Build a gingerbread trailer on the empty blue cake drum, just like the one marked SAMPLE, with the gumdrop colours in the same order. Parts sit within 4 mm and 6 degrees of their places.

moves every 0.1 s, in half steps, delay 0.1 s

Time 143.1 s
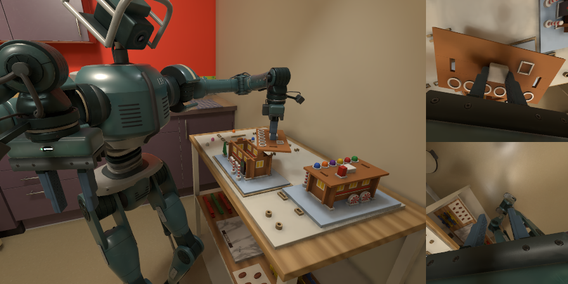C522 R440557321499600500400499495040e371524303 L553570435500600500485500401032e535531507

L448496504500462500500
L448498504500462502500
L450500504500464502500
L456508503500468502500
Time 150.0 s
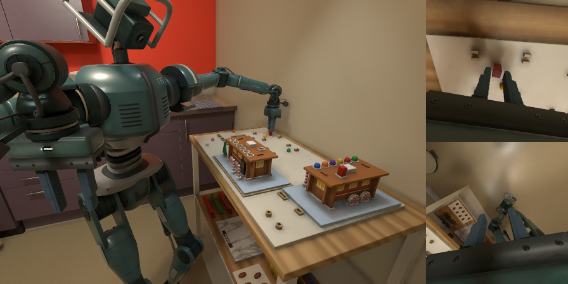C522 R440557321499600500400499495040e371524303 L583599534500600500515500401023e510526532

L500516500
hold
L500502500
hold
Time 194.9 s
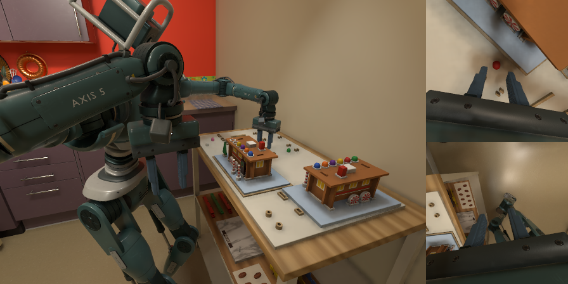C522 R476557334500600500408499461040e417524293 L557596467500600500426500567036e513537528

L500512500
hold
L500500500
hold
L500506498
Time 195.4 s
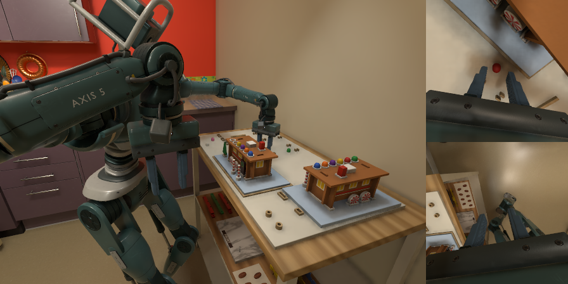C522 R476557334500600500408499461040e417524293 L557598467500600500426501567036e513539528

L500516498
L500524500
L502524500
L502520500500500498477
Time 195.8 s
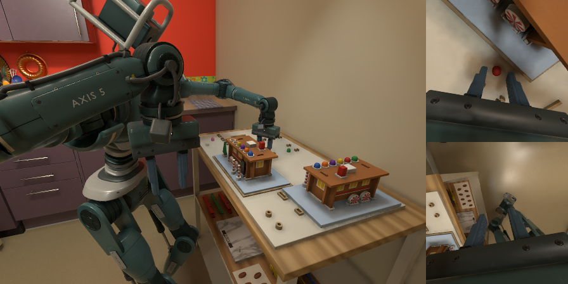C522 R476557334500600500408499461040e417524293 L557602467500600500426501567036e513540528

L500512500
hold
hold
hold
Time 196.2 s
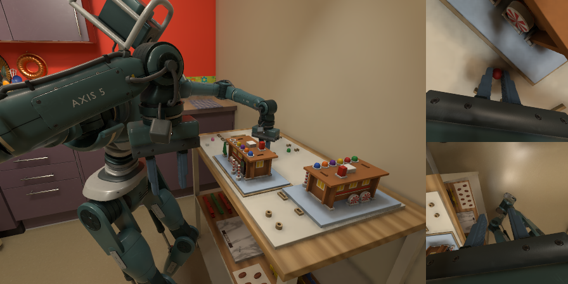C522 R476557334500600500408499461040e417524293 L557604467501600500426501567017e513541528

hold
L500500500500500500496
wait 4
L500488500
L500472500
L500446500
L498424498
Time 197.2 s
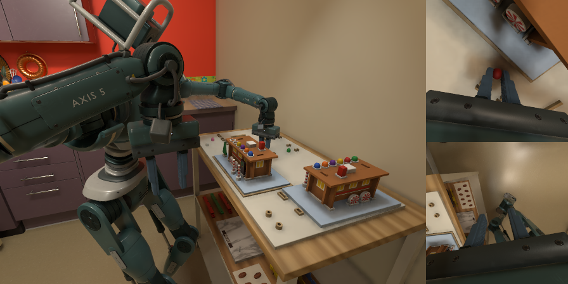C522 R476557334500600500408499461040e417524293 L557600467501600500426501567016e513540528

L488406492500496502500
L477404486502492502500
L458412476502488500500
L442426465500484500500e507472493
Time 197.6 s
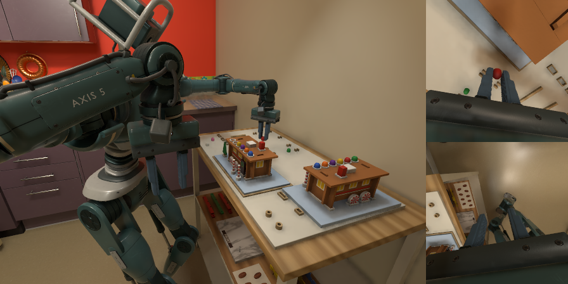C522 R476557334500600500408499461040e417524293 L553581465501600500423501564016e513535528

L427448453500480502500e510474490
L418468447500476502500e516484478
L411486444500474502500
L413494444498476500500
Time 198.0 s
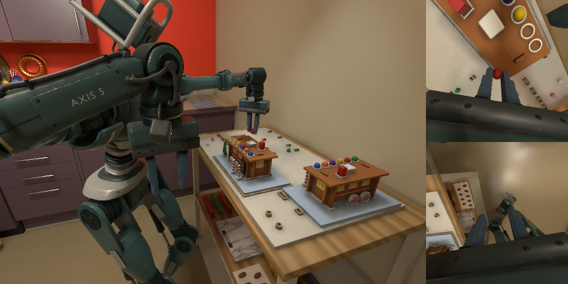C522 R476557334499600500408499461040e417524293 L538571455501600500414501552016e516530526

L421506450498478500500
L435514460500482500500
L460522475500488502500
L486524491
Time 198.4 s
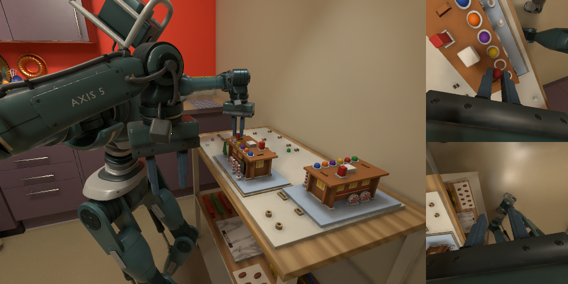C522 R476557334500600500408499461040e417524293 L523573445502600500408501539016e520530520

L498516498
hold
hold
L500500500
L500504500
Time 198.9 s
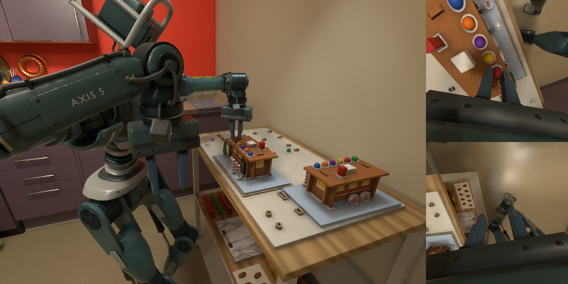C522 R476557334500600500408499461040e417524293 L522575444501600500407501538016e520532519

L500506500
L500508500
L500510500
L500510500
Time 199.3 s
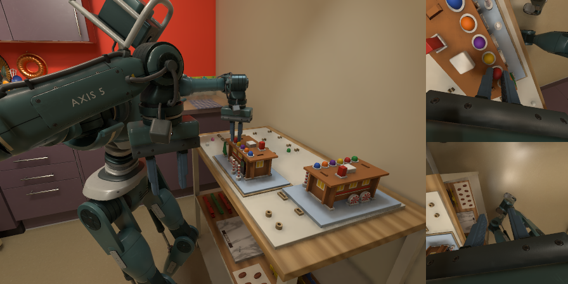C522 R476557334500600500408499461040e417524293 L522577444501600500407501538016e520532519

L500510500
hold
hold
hold
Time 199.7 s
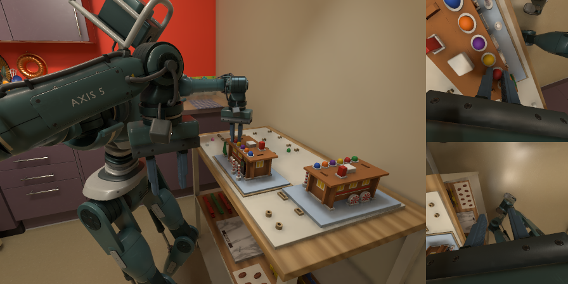C522 R476557334500600500408499461040e417524293 L522578444501600500407501538016e520533519

L500502500500500500510
L500502500500500500506
hold
hold
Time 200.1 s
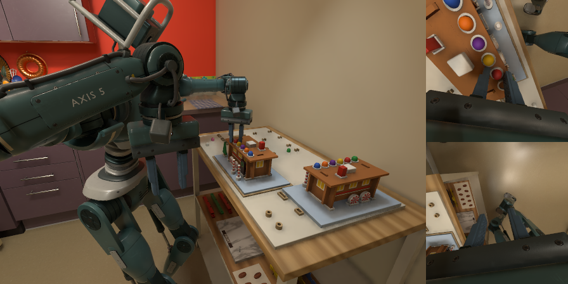C522 R476557334500600500408499461040e417524293 L522578444501600500407501538022e520533519

L500494502
L502482502
L509466504
L522452510
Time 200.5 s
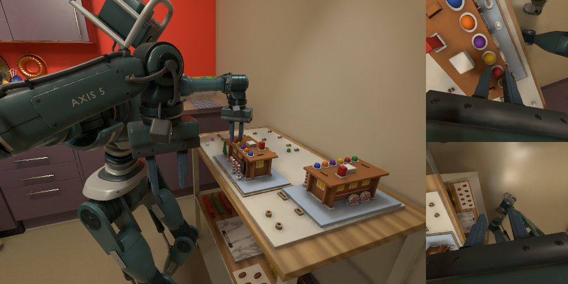C522 R476557334500600500408499461040e417524293 L522576445501600500407501538022e520532519

L545460522500504500514
L570482535500506500500
L588506544500506500500
L593522547500506500500
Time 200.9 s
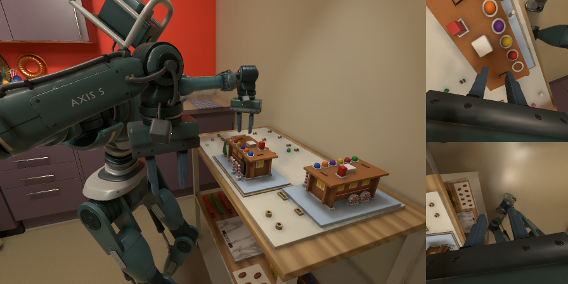C522 R476557334500600500408499461040e417524293 L533570450501600500409501540036e518530522

L593532545500508500500
L593534545500508498500e492504512
L593534545500506498500
L593534547500506498500
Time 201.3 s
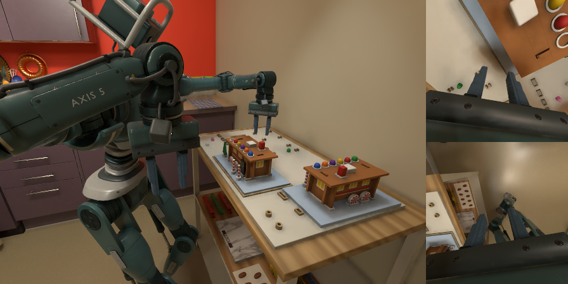C522 R476557334500600500408499461040e417524293 L552576460500600500411501545036e516532525

L593536545500506500500
L594538544502508498500
L592540543502508498500
L590542543500506498500
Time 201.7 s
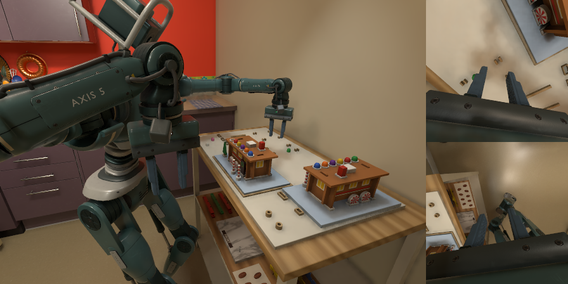C522 R476557334500600500408499461040e417524293 L572583470500600500413500550036e518533523

L583546539500506498500
L572554533502506498500
L551554522
L526544509
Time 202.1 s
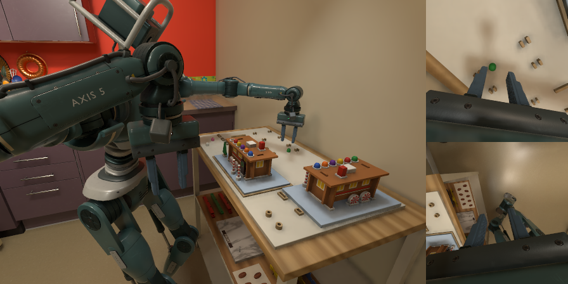C522 R476557334500600500408499461040e417524293 L588593478500600500415500553036e522537516

L509528502
L502512500
hold
hold
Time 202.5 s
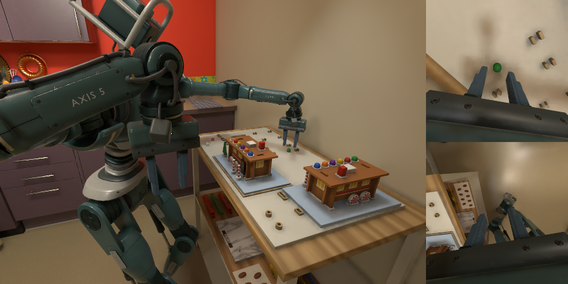C522 R476557334500600500408499461040e417524293 L590598479501600500415501553036e523539513

hold
L500512498
L500522498
L500528498
L500524500498502500477
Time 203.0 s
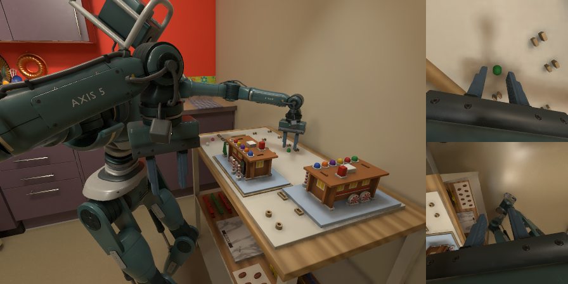C522 R476557334500600500408499461040e417524293 L590601478501600500415501553036e523540513

L500516500
L500508500500500500500
hold
hold
